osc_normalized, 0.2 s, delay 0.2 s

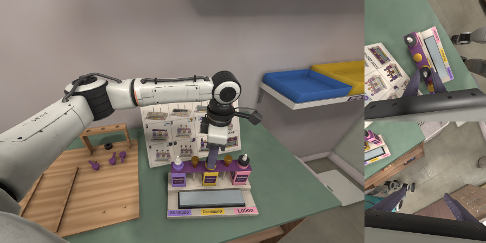R 297 -412 387, 0 0 -100, 0 -100 0, 128. L 487 95 157, 0 0 -100, -97 -23 0, 34. Base. Head 26 38. Camera 148 38 575, 71 34 -62, 44 -90 0

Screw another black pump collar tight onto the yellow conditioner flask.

[0.000, 0.000, 0.000, 0.000, 0.000, 0.000, -1.00, 0.000, 0.000, 0.000, 0.004, 0.007, -0.645, 0.71, 0.000, 0.000, 0.000, 0.000, 0.000]
